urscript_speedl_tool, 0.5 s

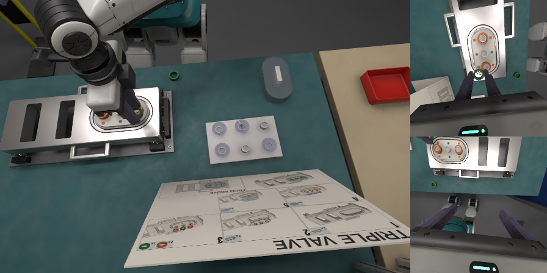R -400 357 461, 0 100 0, -100 0 3, 128. L -187 484 236, 0 100 1, -8 -1 100, 31. Base. Camera 1476, -3 94 33, 100 4 0

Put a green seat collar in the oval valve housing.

speedl(in_tool([0.000, 0.000, 0.000, 0.00, 0.00, 0.00]), a=5) # right
rq_move(0) # right
speedl(in_tool([0.097, 0.052, 0.027, 0.00, 0.00, 0.00]), a=5) # left
rq_move(205) # left
set_base([0.000, 0.000, 0.000])
